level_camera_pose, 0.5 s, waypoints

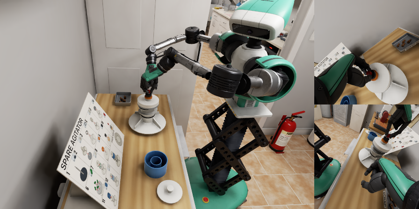R 33 612 1119, 21 98 -2, -9 0 -100, 8, tips 15 30 124, 15 63 125, 6 43 74, -10 40 66, -22 39 60. L -10 519 902, -1 100 0, 100 1 9, 6, tips 15 -34 124, 23 -57 125, 6 -53 125, -10 -43 57, -22 -42 51. Base. Camera 751, 3 56 83, 100 -6 0
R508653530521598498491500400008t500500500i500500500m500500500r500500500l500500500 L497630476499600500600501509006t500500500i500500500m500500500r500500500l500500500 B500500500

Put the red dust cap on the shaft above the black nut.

Ri499500500 L498632476499600500600501509000t503474489i497514494m499510495r500499499
